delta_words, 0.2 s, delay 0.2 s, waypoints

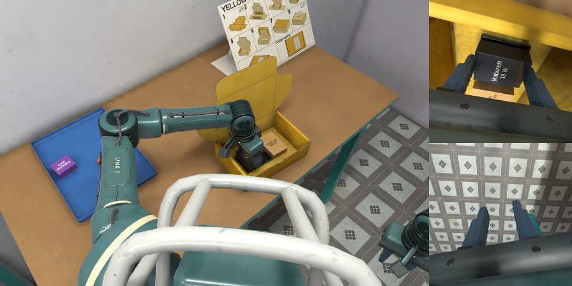R 406 784 278, 1 100 2, -83 0 56, 35. L 101 835 625, 18 98 12, -56 0 83, 69. Base. Camera 879, 0 78 63, 100 1 0

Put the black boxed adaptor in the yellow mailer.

R right 0 L down 5 tipaway 0 close 8 B500500500
